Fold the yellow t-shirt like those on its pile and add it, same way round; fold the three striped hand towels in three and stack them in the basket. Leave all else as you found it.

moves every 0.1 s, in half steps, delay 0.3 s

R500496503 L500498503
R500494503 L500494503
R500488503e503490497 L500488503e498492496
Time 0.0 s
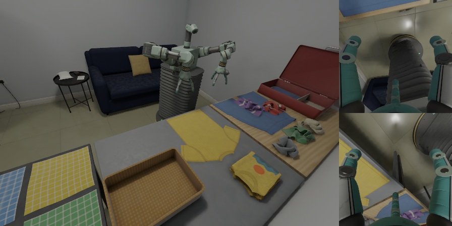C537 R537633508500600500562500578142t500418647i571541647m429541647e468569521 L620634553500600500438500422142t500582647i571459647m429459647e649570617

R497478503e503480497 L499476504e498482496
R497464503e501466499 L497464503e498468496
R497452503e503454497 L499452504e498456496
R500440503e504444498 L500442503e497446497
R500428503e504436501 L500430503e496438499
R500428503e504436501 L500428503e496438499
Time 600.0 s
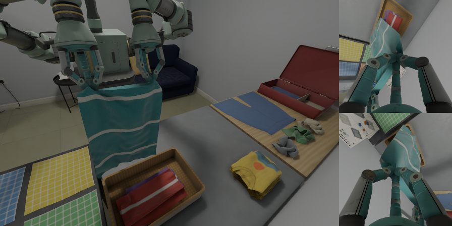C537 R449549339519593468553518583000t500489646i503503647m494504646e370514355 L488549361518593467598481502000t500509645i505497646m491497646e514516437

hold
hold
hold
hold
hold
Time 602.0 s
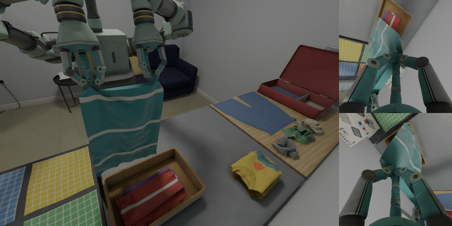C537 R451549338520592467553518583000t500489646i503503647m494504646e371514355 L490549360519592466598481502000t500509645i505497646m491497646e514517437

R547496477491496495500 L544490483491496495500
R545496476493496496500 L543490482491496495500
R542498468491498495500 L541492472491496495500
R539498459491498495500 L539494462493498496500
R535498451491500495500 L537498452494500495500
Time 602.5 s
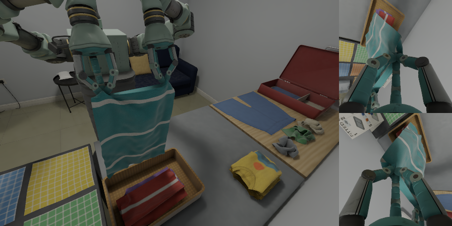C537 R461549333522590463551522583000t500489646i503503647m494504646e379514356 L499547356522590462597478506000t500509645i505497646m491497646e515517438

R532498446491500495500 L534498447494500495500
R533498444493500496500 L532500446493500493500
R531500444493500496500 L532498446491500495500
R532500446493500496500 L534498447491500495500
R532500446491500495500 L534498447491500495500
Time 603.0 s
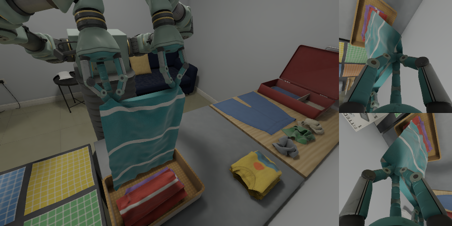C537 R468549326525588459551524583000t500489646i503503647m494504646e386516357 L506547349525588459597476508000t500509645i505497646m491497646e514519436

R534498447491500495500 L534498447491500495500
R532498446491500495500 L532500446491500495500
R532498446491500495500 L533500444491500495500
R532498446493500493500 L533498444491500495500
R534498447493500493500 L534498447491500495500
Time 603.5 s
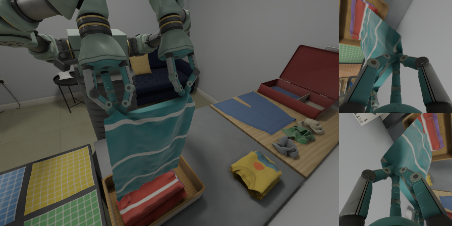C537 R475549313527585455552527581000t500489646i503503647m494504646e393519358 L514547337528585455596474509000t500509645i505497646m491497646e510521430

R531498450491500495500 L531498450491498495500
R522500463 L522498466
L512498481
hold
hold
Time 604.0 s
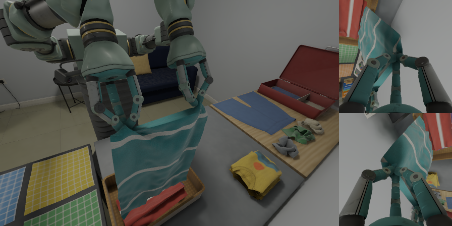C537 R482549302530582451552529580000t500489646i503503647m494504646e403523362 L520547326530582450595472510000t500509645i505497646m491497646e503524422

hold
R496498504
hold
hold
hold
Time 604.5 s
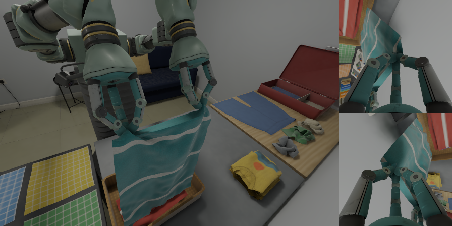C537 R483549300530581450552530580000t500489646i503503647m494504646e406523363 L521547324531581450595471511000t500509645i505497646m491497646e499524420

hold
R493498507 L496498507
R492498506 L496498510
R492498506
hold
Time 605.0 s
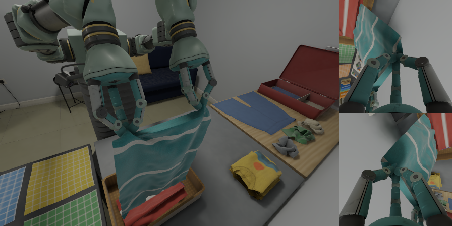C537 R483549300530581450552530580000t500489646i503503647m494504646e407524363 L521547323531581450595471511000t500509645i505497646m491497646e499524420

hold
hold
hold
hold
hold
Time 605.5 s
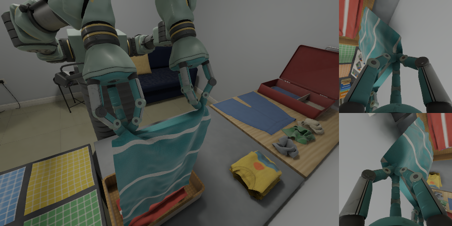C537 R483549300530581450552530580000t500489646i503503647m494504646e406523363 L521547324531581450595471511000t500509645i505497646m491497647e500524421

R496508504e510516504 L496506504e488514489
R496524504e510532504 L496522504e488530489
R496544504e510552501 L496544504e491550489
R495562503e507566498 L499562504e494564492
R495568503e506572500 L499568504e495572493
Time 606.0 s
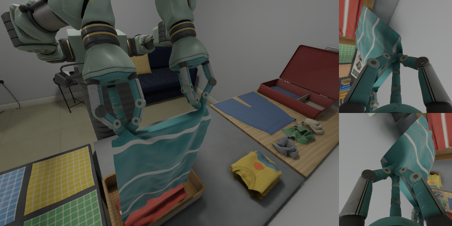C537 R483550300531581450552530580000t500489646i503503647m494504646e406523363 L521548324531581450595471511000t500509645i505497646m491497647e500524421

R496564504e509570502 L499564504e494570492
R496550504e515564508 L498552506e485562490
R496530504e519546512 Le481544488
hold
hold
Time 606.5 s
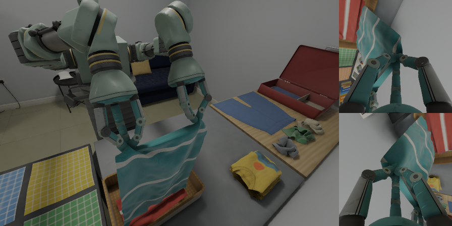C537 R483562300530581450552530580000t500489646i503503647m494504646e405534362 L521559324531581450595471511000t500509645i505497646m491497647e501535421

L498498506
R496500504
hold
hold
hold
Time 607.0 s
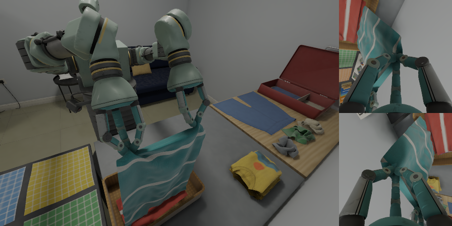C537 R483564300531581450553530580000t500489646i503503647m494504646e406539363 L521562324531581450595471511000t500509645i505497646m491497647e500540420

hold
hold
hold
R496498504
hold
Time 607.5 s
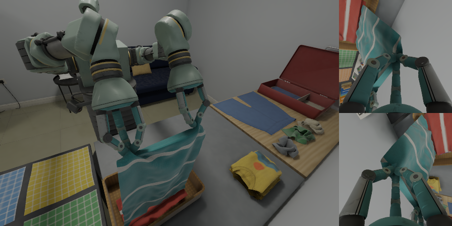C537 R483565300530581450552530580000t500489646i503503647m494504646e406539363 L521562324531581450595471511000t500509645i505497646m491497647e500540420

hold
R499502504 L499502504
R502506504499500499500 L503506503500502497500
R506512505497500497500 L506512502
R507514504 L507514504
R503518505500500497500 L504520504
R499522507503500500500 L499524507501500501500
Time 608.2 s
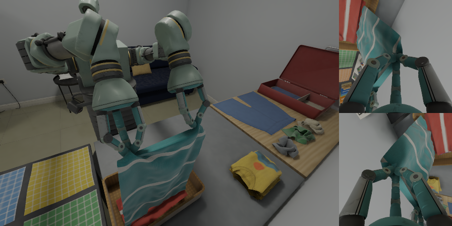C537 R483565300531581450552530580000t500489646i503503647m494504646e406539363 L522563324531581450595470511000t500509645i505497646m491497647e500540420

R495526509504500501500 L498528509503500503500
R494530510506500502500 L495528512504500504500
R491526513507500504500 L492524515506500502500
R488522516509500505500 L488520519507500504500
R486516522509500505500 L487516521509500505500
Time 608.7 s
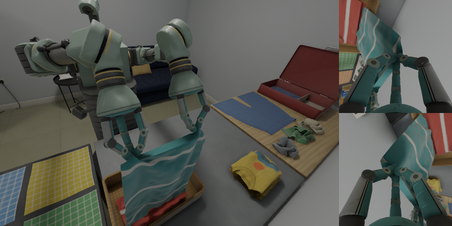C537 R484569301531581450553529580000t500489646i503503647m494504646e405541361 L522567324531581450595471510000t500509645i505497646m491497646e503542421

R484514524509500505500 L484514524509500505500
R484514524507500507500 L484514524509500505500
R483514522509500505500 L484514524509500505500
R484514524510500506500 L486514525510500506500
R484514524510500506500 L486514525510500506500
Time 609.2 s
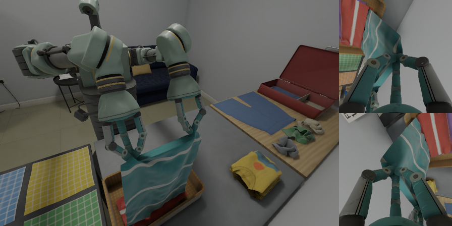C537 R482574304529584455552526581000t500489646i503503647m494504646e404543360 L521572327528584454596473509000t500509645i505497646m491497646e505544422

R483516525510500506500 L486514525510500506500
R483514525510500506500 L486514525510500506500
R483514525510500506500 L486516525510500506500
R484514524510500506500 L484516524510500506500
R484516524510500506500 L484516524510500506500
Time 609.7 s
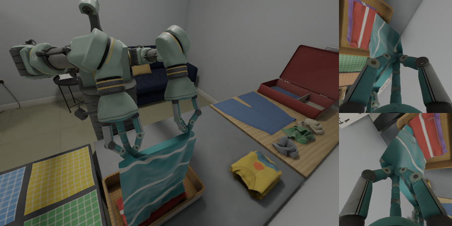C537 R480577308525588460551523583000t500489646i503503647m494504646e402543359 L518575331525588460597476507000t500509645i505497646m491497646e506544423

R484516524509500505500 L484516524509500505500
R483516525509500505500 L485516526509500505500
R483516525509500505500 L485516526509500505500
R483516525510500506500 L485516526510500506500
R483518525510500506500 L485516526510500506500
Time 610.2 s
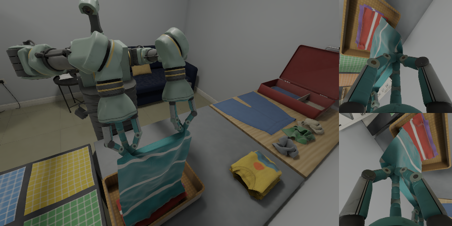C537 R477581312521592466550520584000t500489646i503503647m494504646e401543358 L516578335521592466598480506000t500509645i505497646m491497646e507544423

R483518525510500506500 L483518525510500506500
R483518525507500507500 L483518525509500505500
R483518525509500505500 L483518525509500505500
R483518525509500505500 L486516525509500505500
R483518525509500505500 L486516525509500505500
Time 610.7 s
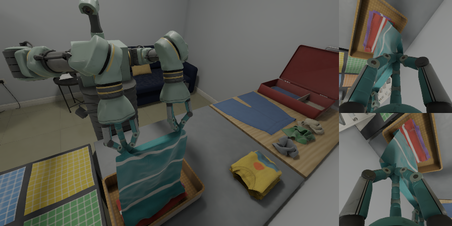C537 R475584316518594472549516586000t500489646i503503647m494504646e399543357 L513582340518594472598483504000t500509645i505497646m491497646e509545425

R483518525510500506500 L486516525510500506500
R483518525510500506500 L485518526510500506500
R484518524510500506500 L485518526510500506500
R484516524509500505500 L485518526509500505500
R485516526509500505500 L483518525509500505500
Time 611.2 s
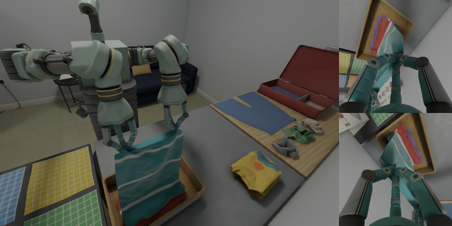C537 R472588321514596478549513586000t500489646i503503647m494504646e397544356 L510586344514596477599486503000t500509645i505497646m491497646e511546426

R483516525509500505500 L483518525509500505500
R483518525509500505500 L483518525509500505500
R484518524509500505500 L486518525510500506500
R484518524509500505500 L486516525510500506500
R486518525510500506500 L486516525510500506500
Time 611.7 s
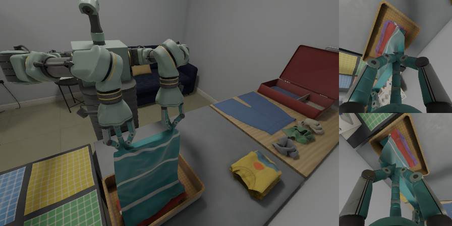C537 R469592325511598484548509587000t500489646i503503647m494504646e396546355 L507590349511598483599490503000t500509645i505497646m491497646e512547427

R483518525510500506500 L483516525509500505500
R483518525510500506500 L483518525509500505500
R484516524507500507500 L484516524509500505500
R487512518 L488512519
R492506512503500503500
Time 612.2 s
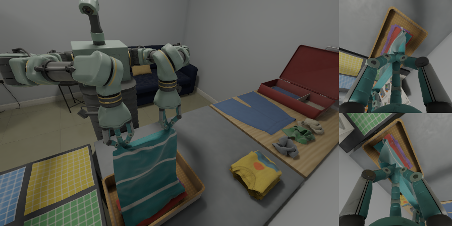C537 R467596329507599490548506588000t500489646i503503647m494504646e395547354 L505594353507599489600493502000t500509645i505497646m491497646e514548428

hold
hold
hold
hold
hold
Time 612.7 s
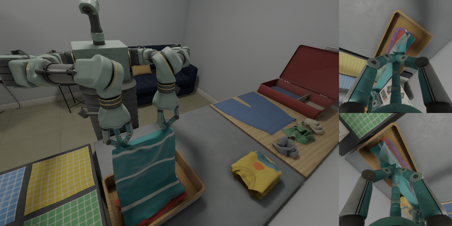C537 R465598332505600493548504588000t500489646i503503647m494504646e394548353 L503596355505600493600495502000t500509645i505497646m491497646e515549428

R499496501 L499498501
R500496500 L500496500
hold
hold
L499498501
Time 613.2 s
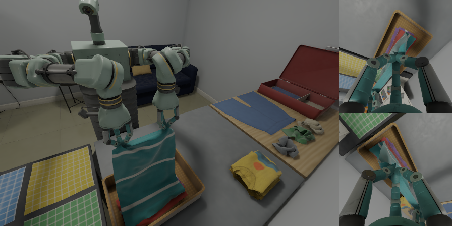C537 R465598332505600493548504588000t500489646i503503647m494504646e394548353 L503596355505600493600495502000t500509645i505497646m491497646e515550428

hold
hold
hold
hold
hold
hold
